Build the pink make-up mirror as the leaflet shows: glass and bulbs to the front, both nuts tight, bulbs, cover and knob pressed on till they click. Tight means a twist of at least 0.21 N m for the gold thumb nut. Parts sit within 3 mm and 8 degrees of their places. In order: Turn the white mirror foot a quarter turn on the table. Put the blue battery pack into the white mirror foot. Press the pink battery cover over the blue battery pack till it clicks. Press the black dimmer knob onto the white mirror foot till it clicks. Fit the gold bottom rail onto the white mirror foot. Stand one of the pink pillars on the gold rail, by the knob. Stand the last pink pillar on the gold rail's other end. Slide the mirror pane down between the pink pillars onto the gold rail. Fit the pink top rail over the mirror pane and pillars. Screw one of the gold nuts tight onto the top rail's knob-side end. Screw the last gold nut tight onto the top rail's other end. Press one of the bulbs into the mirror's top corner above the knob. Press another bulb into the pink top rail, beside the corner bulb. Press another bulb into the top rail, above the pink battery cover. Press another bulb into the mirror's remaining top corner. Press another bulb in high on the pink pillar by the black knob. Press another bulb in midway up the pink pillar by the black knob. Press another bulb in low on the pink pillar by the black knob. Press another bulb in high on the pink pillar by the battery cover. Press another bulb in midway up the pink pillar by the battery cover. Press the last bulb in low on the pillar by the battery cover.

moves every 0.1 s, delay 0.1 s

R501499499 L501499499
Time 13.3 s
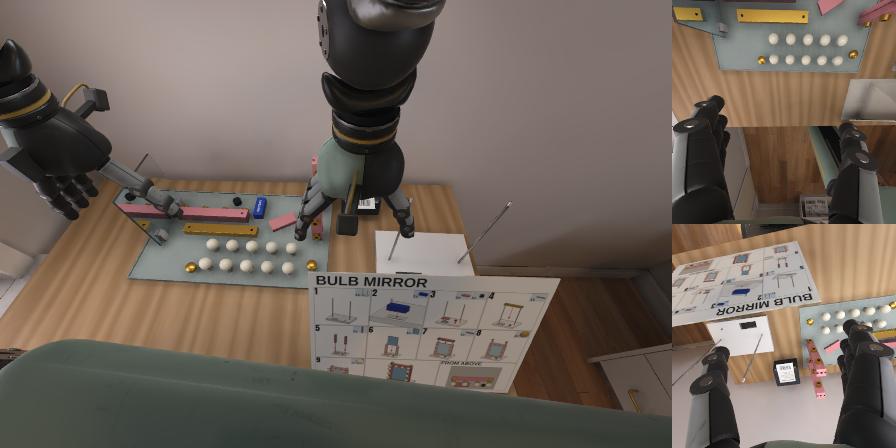C555 R501574304500600501401500514126t500425645i523574647m500574647r477574647e574499296 L414576312500600499599500487126t500576645i523426647m500426647r477426647e373489250 E507555

E501490
E504466
E508433
E511402
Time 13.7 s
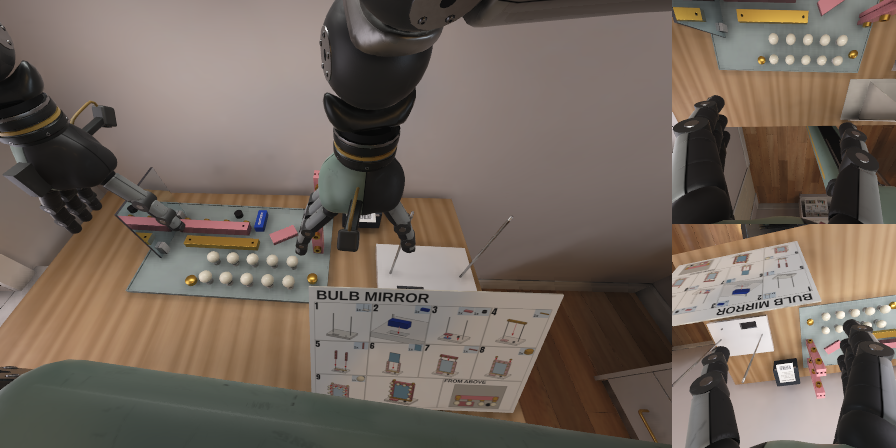C551 R501576302500600500401500515126t500425645i523574647m500574647r477574647e574501294 L415577312500600499599500486126t500576645i523426647m500426647r477426647e373491250 E507550

E513383
E513381
E512396
E508427
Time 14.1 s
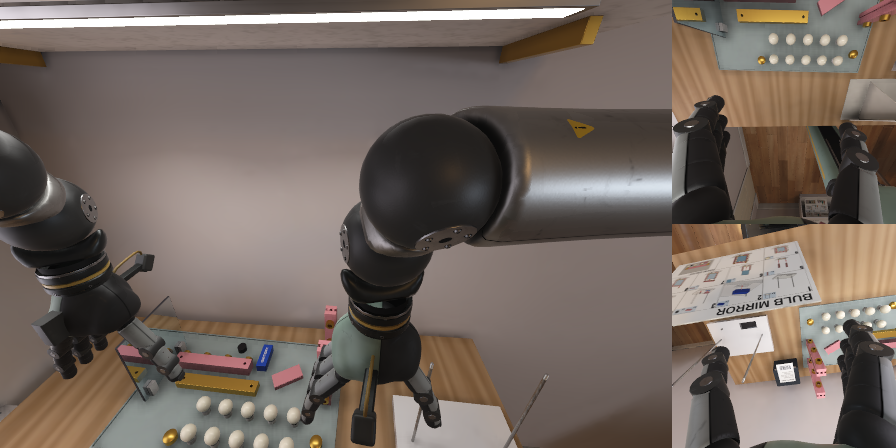C523 R505586298500600501402500520126t500425645i523574647m500574647r477574647e577511286 L419587312500600499598500481126t500576645i523426647m500426647r477426647e374501252 E510523

R501500498
hold
hold
hold
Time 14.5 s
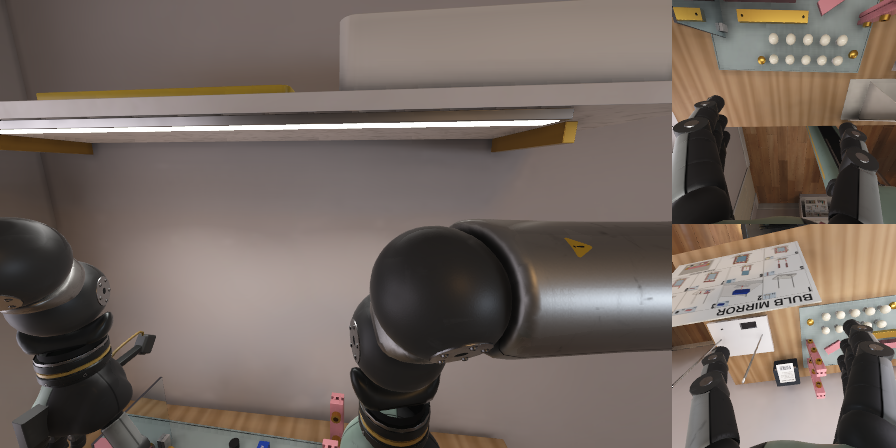C512 R506591297500600501402500521126t500425645i523574647m500574647r477574647e579515284 L421592313500600499598500479126t500576645i523426647m500426647r477426647e375505254 E511512

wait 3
E495508
E478531
E455564
E433596
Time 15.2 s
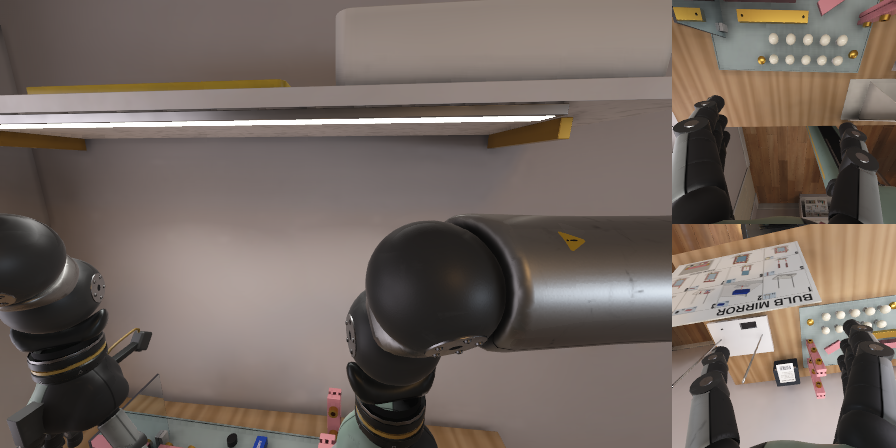C514 R504590298500600501402500519126t500425645i523574647m500574647r477574647e577515286 L419591311500600499598500482126t500576645i523426647m500426647r477426647e374505251 E510514

E421614
E420616
E431599
E453567
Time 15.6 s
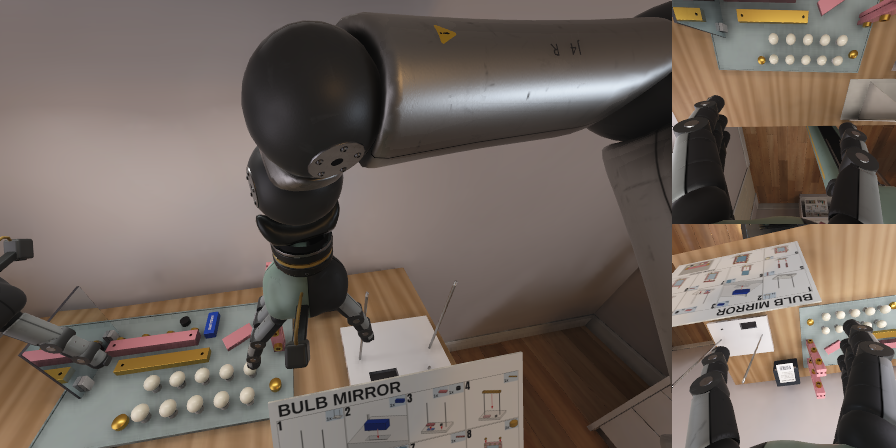C539 R482580300500600500401500489126t500425645i523574647m500574647r477574647e555505311 L397581287500600499599500512126t500576645i523426647m500426647r477426647e372495217 E492539

hold
hold
hold
hold
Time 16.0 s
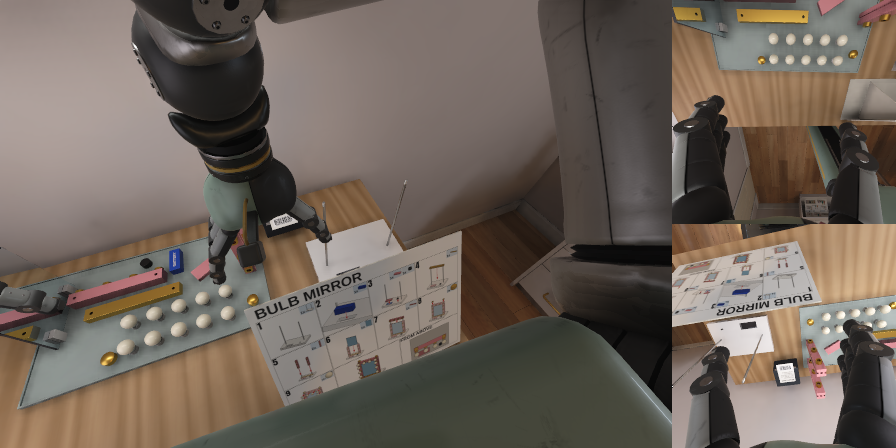C553 R471575300500600500404500473126t500425645i523574647m500574647r477574647e541500323 L389576274500600499596500528126t500576645i523426647m500426647r477426647e376490200 E483552

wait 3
Rt500497499i500503499m500503499r500503499
Rt500489493i500511494m500511494r500511494
Rt500480486i500521488m500521488r500521488
Rt500477482i500524484m500524484r500524484
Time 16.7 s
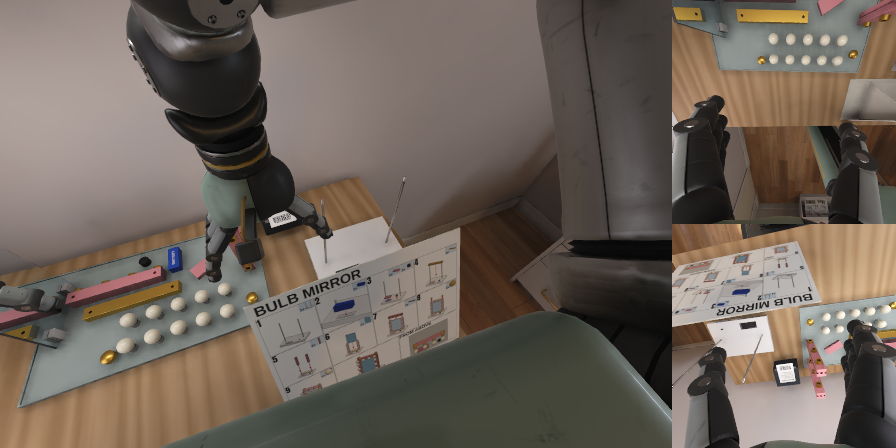C553 R471575300500600500404500473126t500419642i523580644m500580644r477580644e541500323 L389576273500600499596500528126t500576645i523426647m500426647r477426647e376490200 E483553

Rt500481485i500518487m500518487r500518487
hold
hold
hold
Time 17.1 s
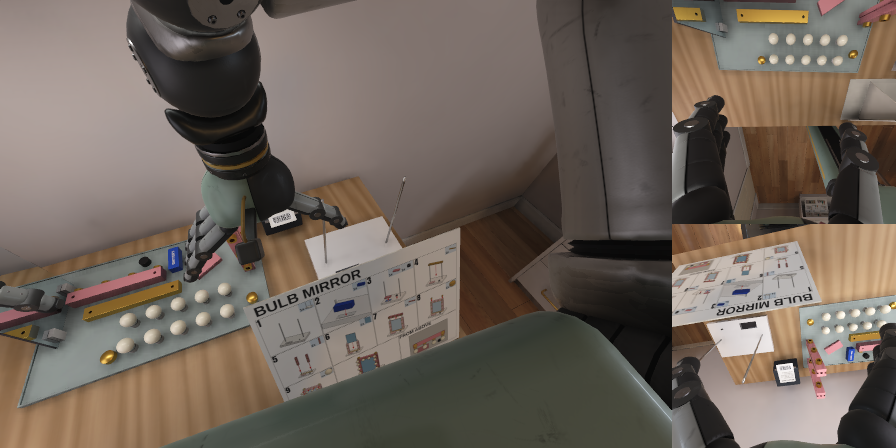C553 R471575300500600500404500473126t500399626i523601629m500601629r477601629e541500323 L389576273500600499596500528126t500576645i523426647m500426647r477426647e376490200 E483553

R506500508500492501500t500502501i500499500m500499500r500499500e510496498
R511502518500484501500t500506505i500495503m500495503r500495503e521490495
R517503527499476501500t500509508i500492505m500492505r500492505e528485490
R520503534499469501500t500511509i500491506m500491506r500491506e532481484
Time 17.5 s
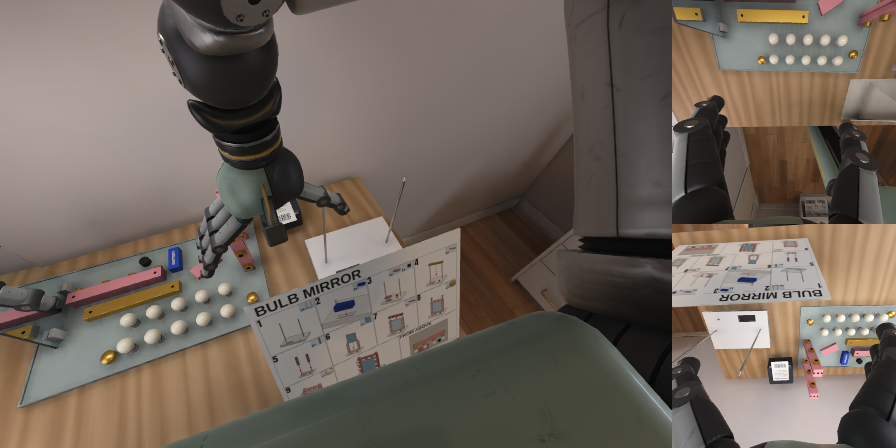C553 R474576306499600500410499457126t500401628i523597632m500597632r477597632e546498322 L389576273500600499596500528126t500576645i523426647m500426647r477426647e376490200 E483553

R521503537499465502500t500512509i500489507m500489507r500489507e530482482
R522503538499464502500t500512509i500489507m500489507r500489507e524490489
R522504540499465502500t500510507i500493504m500493504r500493504e519498496
R522505541499464502500t500504503i500495503m500495503r500495503
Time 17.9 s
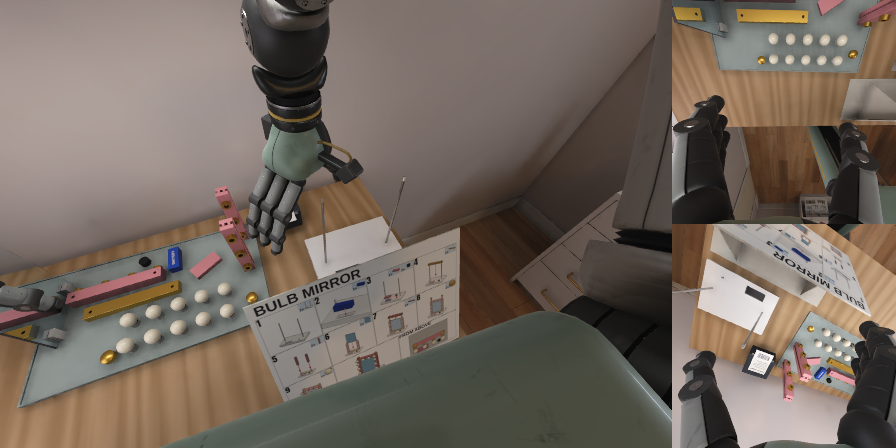C553 R483577322498600498443497418126t500413638i523585640m500585640r477585640e558491315 L388576274500600499596500528126t500576645i523426647m500426647r477426647e376490200 E483553

R522504540500464502500t500504503i500496503m500496503r500496503
R521503539500464502500
R521504539500464502500t500503502i500501500m500501500r500501500
R521508537500465501500t500502500i500498501m500498501r500498501
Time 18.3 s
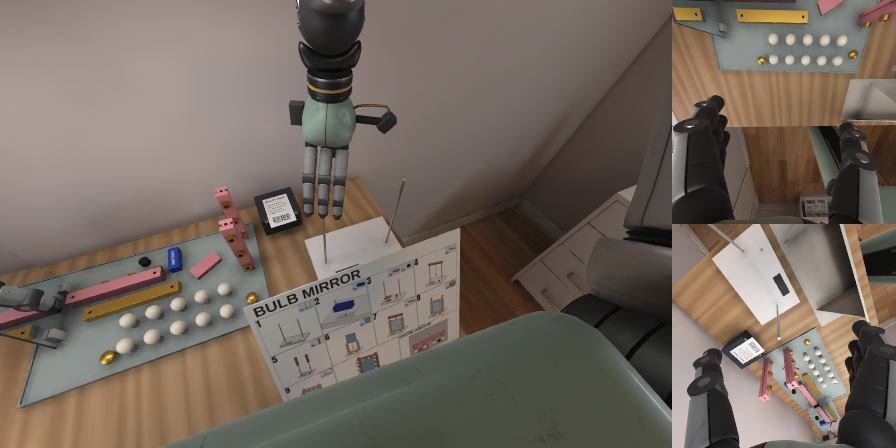C553 R493579340497600495495494400126t500418642i523581643m500581643r477581643e564492315 L389576273500600499596500528126t500576645i523426647m500426647r477426647e376490200 E483553

R517522531500471501500t500501500
R512538522500479501500i500498501m500498501
R506547511500489501500e500527521
R502549502e501532523
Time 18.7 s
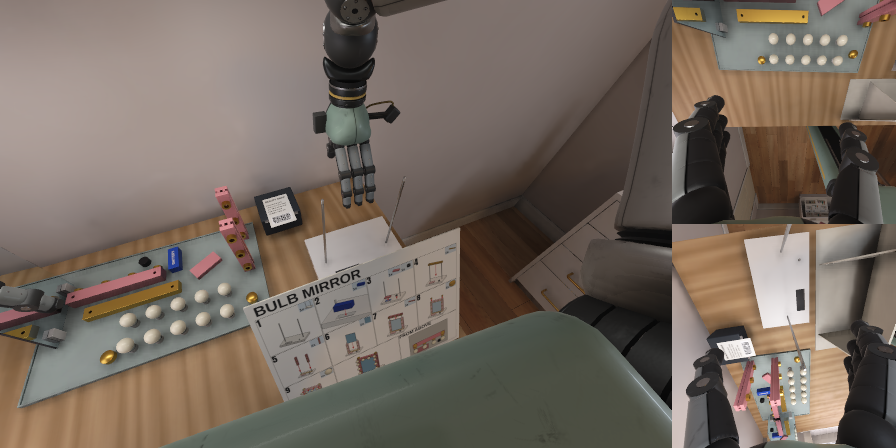C553 R500592352498600493532494406126t500419642i523580643m500580643r477580643e564496319 L389576273500600499596500528126t500576645i523426647m500426647r477426647e376490200 E483553

R501549498501500500500e499531521
R500548498e496527517
R500548498e495528516
R499548498e497537518
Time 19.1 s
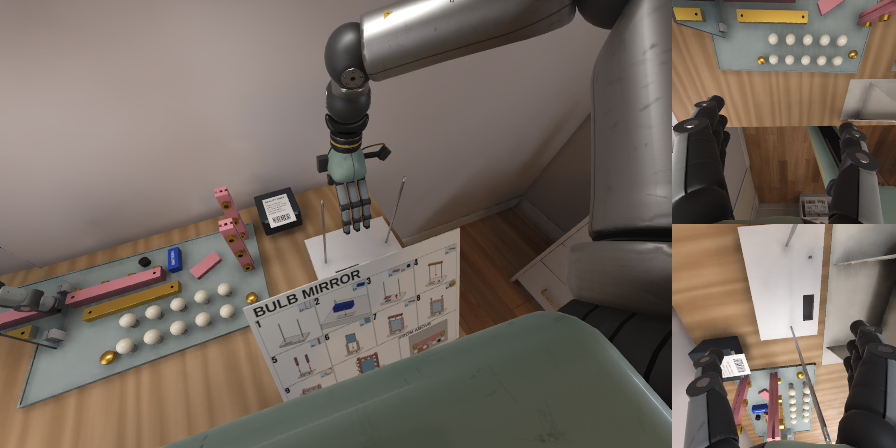C553 R499614352499600493533494406126t500419642i523580643m500580643r477580643e563509327 L389576273500600499596500528126t500576645i523426647m500426647r477426647e376490200 E483553

R499548498
R500548499
R500547499e495535512
R501544498e497536510
